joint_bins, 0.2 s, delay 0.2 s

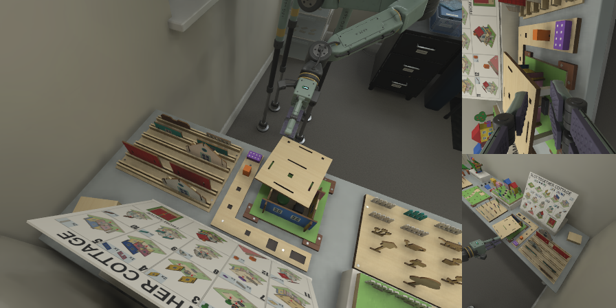R joints -75 104 101 123 152 44 2, 834 108 92, 89 1 -45, -45 -5 -89, 24. Torso joints 609. Base. Camera 1302 142 621, -50 -24 -83, -43 90 -1

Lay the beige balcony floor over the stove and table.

113 107 128 114 138 82 150 51 127 128 128 128
